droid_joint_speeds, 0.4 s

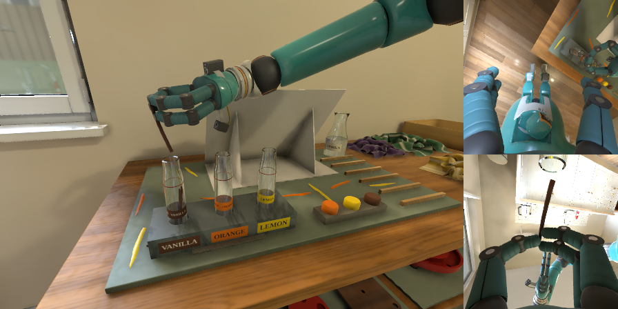R joints 67 86 -77 103 6 46 -30, 454 -183 259, 18 96 -21, -98 14 -16, 0, tips 0 -9 129, 12 9 130, -12 4 131. L joints 121 32 -67 71 -69 107 -19, 440 -22 428, 1 0 -100, 0 -100 0, 126, tips 0 75 145, 12 -74 147, -12 -74 147. Torso joints 480. Base. Head -46 21. Camera 173 -67 294, 65 -67 -36, -72 -70 0

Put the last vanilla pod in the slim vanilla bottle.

[-0.01, -0.02, 0.01, -0.05, 0.03, 0.04, -0.01, 1.00, 0.000, 0.000, 0.000, 0.000, -0.001, 0.003, 0.000, 0.000, -0.002, 0.00, 0.00, 0.00, -0.01, 0.00, 0.00, 0.00, 0.00, 0.000, 0.000, 0.000, 0.000, 0.000, 0.000, 0.000, 0.000, 0.000, 0.000, 0.000, 0.000, 0.000, 0.00, 0.00]
